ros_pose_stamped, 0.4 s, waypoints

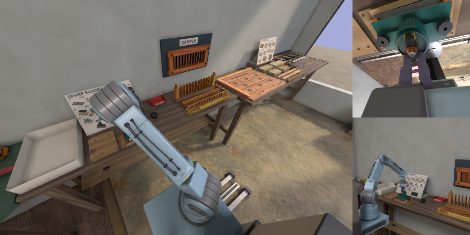R 592 108 119, -2 0 -100, -2 -100 0, 11. Base. Camera 9 141 682, 61 -38 -70, -53 -85 0
pose: {position: {x: 0.5917, y: 0.1080, z: 0.1188}, orientation: {x: -1.000, y: 0.008, z: 0.008, w: 0.001}}
gripper: {position: 0.0108}
base: {forward: 0.0000, left: 0.0000, turn_left: 0.000}

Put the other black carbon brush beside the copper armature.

pose: {position: {x: 0.5923, y: 0.1088, z: 0.1188}, orientation: {x: -1.000, y: 0.008, z: 0.008, w: 0.001}}
gripper: {position: 0.0209}
base: {forward: 0.0000, left: -0.0001, turn_left: 0.000}
